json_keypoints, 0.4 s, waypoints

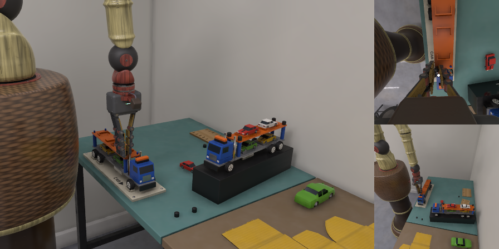R 322 -118 120, 1 0 -100, 97 -22 1, 12. Base. Camera -354 -944 573, 72 62 -33, 66 -75 4
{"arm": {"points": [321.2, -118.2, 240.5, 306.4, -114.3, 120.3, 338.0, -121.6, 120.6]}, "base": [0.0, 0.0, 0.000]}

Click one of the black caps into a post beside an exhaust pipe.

{"arm": {"points": [320.9, -115.2, 237.6, 308.6, -112.0, 117.6, 334.6, -117.9, 117.7]}}
